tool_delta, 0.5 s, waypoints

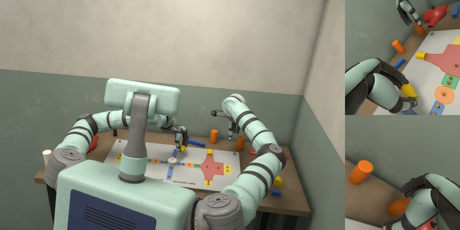R 286 676 1169, 0 100 -2, 46 1 89, 62, tips 13 2 105, 18 77 105, 3 77 105. L 67 685 1075, 16 98 -9, -54 1 -84, 25, tips 13 -19 104, 17 -56 105, 4 -56 105. Base. Camera 760, 2 45 89, 100 -4 0

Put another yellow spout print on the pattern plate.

R472538504499501500501t500500500i500500500m500500500 L614553513505500468485t501485496i500509497m499505499
